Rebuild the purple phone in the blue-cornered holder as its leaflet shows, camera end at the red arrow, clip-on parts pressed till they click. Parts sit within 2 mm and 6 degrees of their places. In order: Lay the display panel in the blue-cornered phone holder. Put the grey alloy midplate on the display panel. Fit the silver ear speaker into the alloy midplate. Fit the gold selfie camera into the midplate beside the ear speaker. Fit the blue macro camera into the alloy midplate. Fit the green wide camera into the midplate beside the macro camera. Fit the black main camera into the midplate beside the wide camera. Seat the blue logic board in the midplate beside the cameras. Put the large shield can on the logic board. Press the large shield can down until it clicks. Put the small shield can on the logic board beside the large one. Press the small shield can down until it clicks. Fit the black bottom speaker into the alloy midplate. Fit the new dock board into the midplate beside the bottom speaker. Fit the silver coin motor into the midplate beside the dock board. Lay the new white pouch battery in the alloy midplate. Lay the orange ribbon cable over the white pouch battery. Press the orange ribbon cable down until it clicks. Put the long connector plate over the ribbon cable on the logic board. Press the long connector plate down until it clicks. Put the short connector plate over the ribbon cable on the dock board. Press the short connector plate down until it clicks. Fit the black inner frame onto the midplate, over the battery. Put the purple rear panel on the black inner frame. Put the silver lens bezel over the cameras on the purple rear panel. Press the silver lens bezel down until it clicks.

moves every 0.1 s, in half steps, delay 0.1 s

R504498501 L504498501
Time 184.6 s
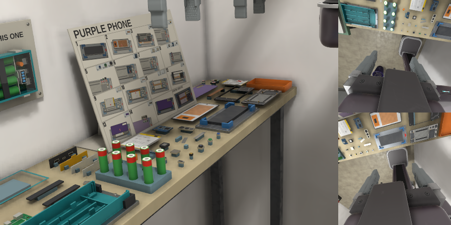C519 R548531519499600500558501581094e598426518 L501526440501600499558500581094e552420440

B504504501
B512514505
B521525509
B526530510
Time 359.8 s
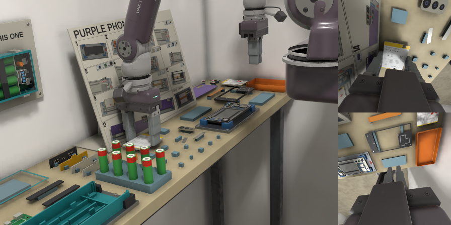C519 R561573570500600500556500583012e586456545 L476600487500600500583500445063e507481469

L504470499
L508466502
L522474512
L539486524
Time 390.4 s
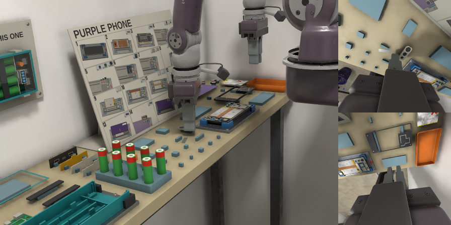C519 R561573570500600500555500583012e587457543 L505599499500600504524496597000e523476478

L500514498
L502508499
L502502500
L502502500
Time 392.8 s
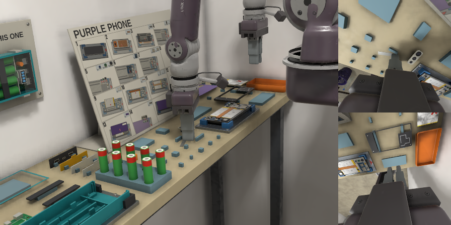C519 R561573570500600500555500583012e586457543 L504603493501600504523496597000e520478476

hold
L501502494
L500502490500498500500
L499502489
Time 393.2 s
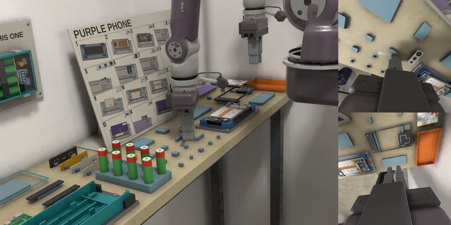C519 R561573570500600500555500583012e586457543 L504603493501600504523496597000e520478476

L499502489
L499502489
L500502490
L499502489
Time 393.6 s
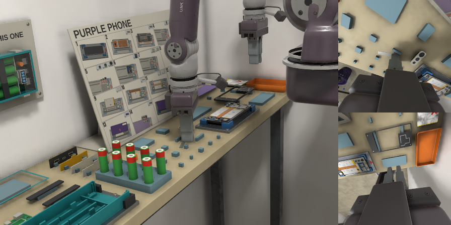C519 R561573570500600500555500583012e586457543 L503603491501600504522496597000e519478475

L499502489
L499502489
L500502490
L500502492
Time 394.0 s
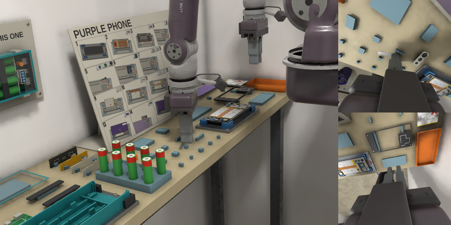C519 R561573570500600500555500583012e586457543 L503603489501600504522496597000e518478474

L500502492
hold
hold
L500500500
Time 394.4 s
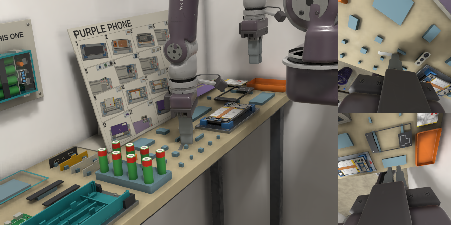C519 R561573570500600500555500583012e586457543 L503603488501600504522496597000e518478473

L501498502
hold
L502494500
L502486499
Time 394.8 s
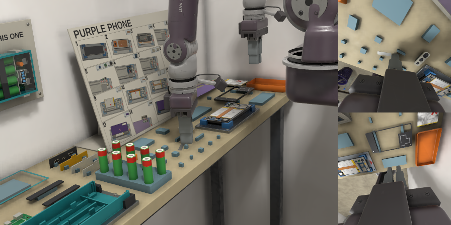C519 R560573570500600500555500583012e586457543 L503603488501600504522496597000e518478473

L502480499
L503482497
L503488495499500498500
L506494485495498497500
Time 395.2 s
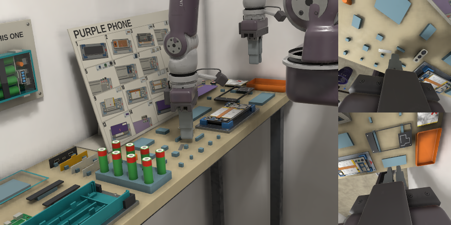C519 R561573570500600500555500583012e587457543 L503600488500600504522496597000e520475472

L508498475493500496500
L508500477495500497500
L506500485497500497500
L504498493
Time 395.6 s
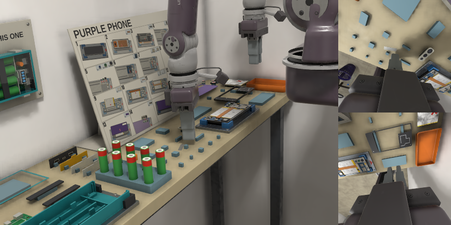C519 R560573570500600500555500583012e586457543 L504599485503600500522499598000e519474471

L503498497
hold
hold
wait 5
L500504498
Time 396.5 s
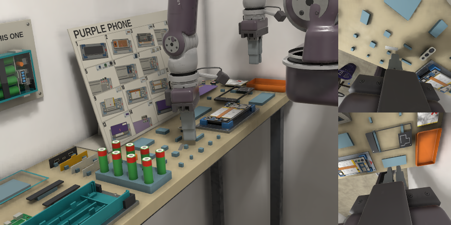C519 R560573570500600500555500583012e587457543 L504599484504600499522500598000e519474471

L502512499
L502514499
L500512500
L500508500
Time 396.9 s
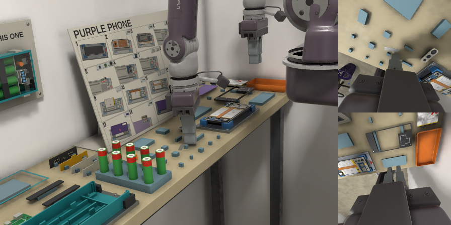C519 R560573570500600500555500583012e587457543 L505602484504600499522500598000e518476472

L500506498
L502504499
hold
L498502500
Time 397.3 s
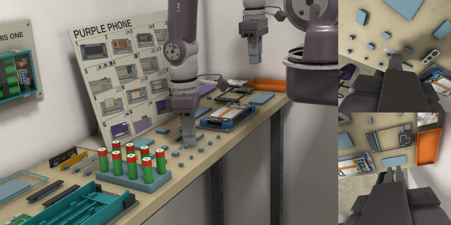C519 R561573570500600500555500583012e587457543 L504603484504600499522500598000e517477472

L496502501500498500500
L493502502500492500500
L489502503500486500500
L489502503500480500500
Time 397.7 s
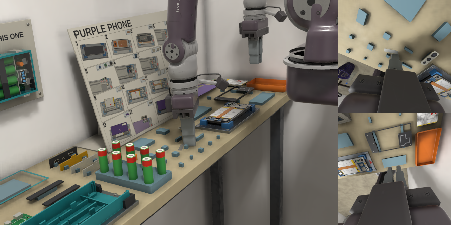C519 R561573570500600500555500583012e586457543 L504603484504600499518500598000e517478473

L491502502500476500500
L493502502500476500500
L491502502502476500500
L489502501502474500500
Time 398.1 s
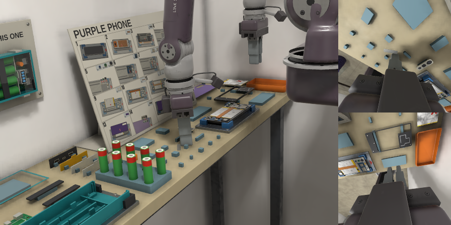C519 R561573570500600500555500583012e586457543 L502603485504600500501500600000e516478473

L489502501500474500500
L492502500500474500500
L492502500500474500500
L494502499500474500500
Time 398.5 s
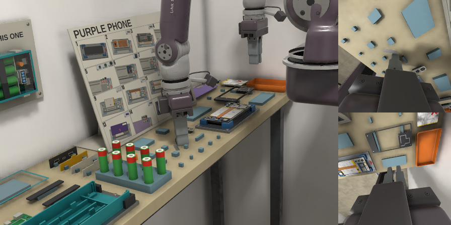C519 R560573570500600500555500583012e586457543 L500603486504600501483500599000e515478472

L494502499500474500500
L494502499500474500500
L492502500500474500500
L492500498500476500500
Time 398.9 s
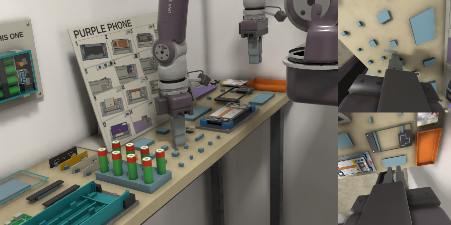C519 R561573570500600500555500583012e586457543 L498603486503600501462500592000e514478472

L490500498500478500500
L491502496500482500500
L495500497500486500500
hold
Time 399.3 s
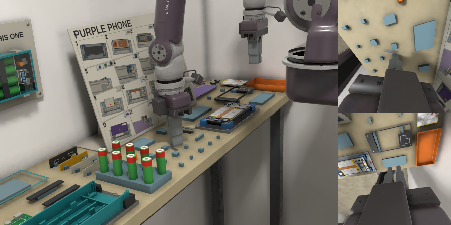C519 R561573570500600500555500583012e586457543 L496603486503600502448500585000e513479472

hold
L502500499
L504498499
L506496501
L504494501
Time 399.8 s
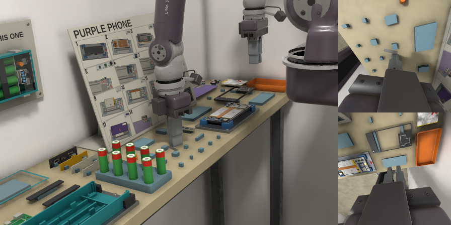C519 R560573570500600500555500583012e586457543 L496603486503600502446500584000e513478472

L502486499
L501482496
L500484494
L497488489500500502500
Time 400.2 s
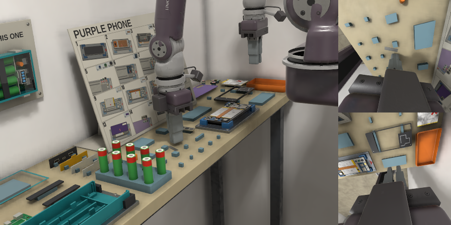C519 R560573570500600500555500583012e587457543 L496601486503600502446500584000e514476471

L486492464497500505500
L478496441496500509500
L480500448496500509500
L488500464494500507500
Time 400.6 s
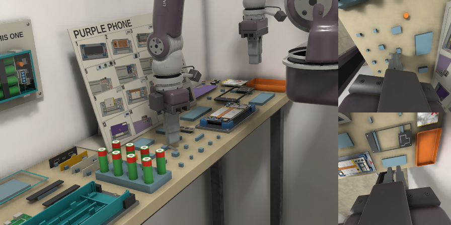C519 R561573570500600500555500583012e587457543 L493599479500600500446500584000e513474467

L494498484
hold
hold
hold
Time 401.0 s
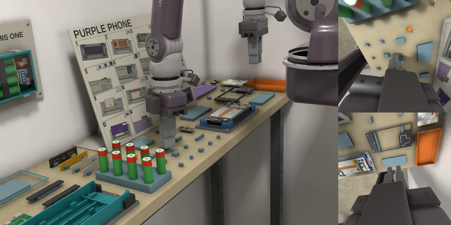C519 R560573570500600500555500583012e587457543 L491599474497600498446500584000e512474465

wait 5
L502500499
hold
hold
hold
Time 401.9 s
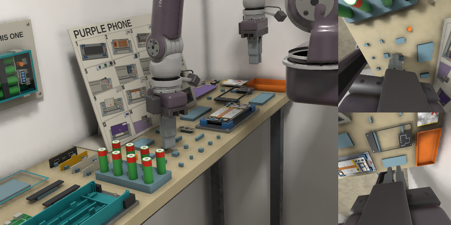C519 R560573570500600500555500583012e587457543 L492599474497600497446500584000e513474465

L502504499
L502510499
L502514500
L502514500
L502510499
